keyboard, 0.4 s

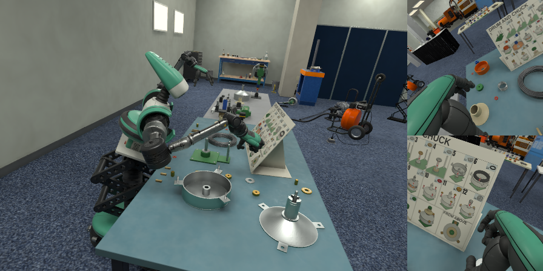R 254 460 1023, 6 92 39, 100 -6 1, 31, tips 16 15 107, 16 78 108, 6 44 74, -10 40 66, -21 39 59. L 22 286 1662, 14 99 -10, -99 14 4, 96, tips 15 12 123, 21 -106 124, 4 -106 125, -13 -107 122, -28 -104 102. Base. Camera 598, 3 37 93, 100 -8 0

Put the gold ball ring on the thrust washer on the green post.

R> x1 B 4 -38 2.6
